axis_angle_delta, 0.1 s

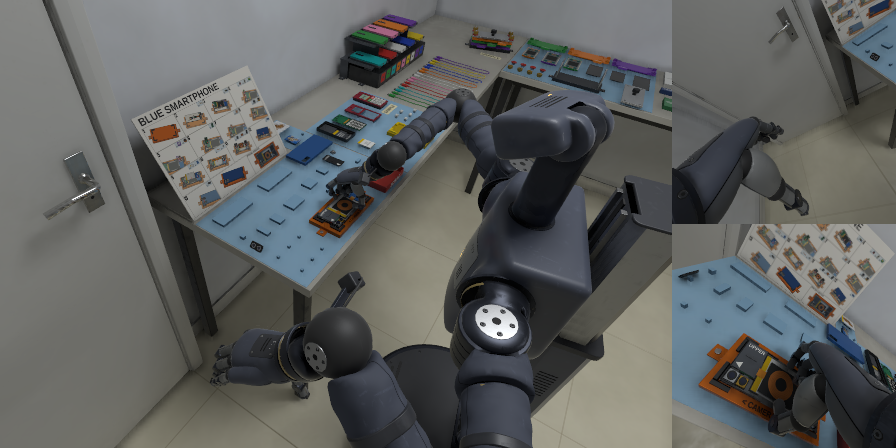R 462 -210 31, 0 7 -100, 98 -19 -1, 32, tips 16 15 107, 16 79 109, 7 44 73, -10 39 63, -21 39 58. L 365 405 219, 0 0 -100, -100 0 0, 96, tips 15 12 123, 21 -106 124, 4 -106 125, -13 -107 122, -28 -104 102. Base. Camera 203 635 800, 23 -68 -69, -93 -37 7

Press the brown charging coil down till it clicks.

right position: 0.0 0.0 0.0; gripper: 2.8; thumb: 0.0 0.3 -0.1; index: 0.0 -0.5 -0.2; middle: 0.0 0.0 0.1; ring: 0.0 0.1 0.3; little: 0.0 0.0 0.1
left position: 0.0 0.0 0.0
base: 0.0 0.0 0.0
